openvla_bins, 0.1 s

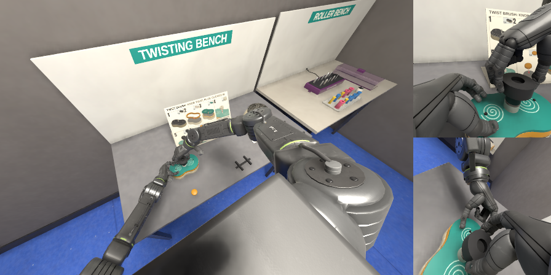R -134 128 766, 0 62 79, -95 25 -20, 45, tips 13 9 105, 19 67 105, 5 67 105, -8 36 47, -18 35 43. L -178 175 780, 55 8 83, 54 72 -43, 41, tips 14 -13 104, 20 -67 105, 6 -66 105, -8 -34 56, -17 -33 50. Base. Head -31 52. Camera 790, 0 -61 -79

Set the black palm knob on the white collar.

128 128 128 128 128 128 97 128 128 128 128 128 128 128 128 128 128 128 128 128 128 128 128 129 128 128 128 128 132 128 128 128 128 128 128 128 128 128 128 128 128 128 128 128 128 128 128 128 128
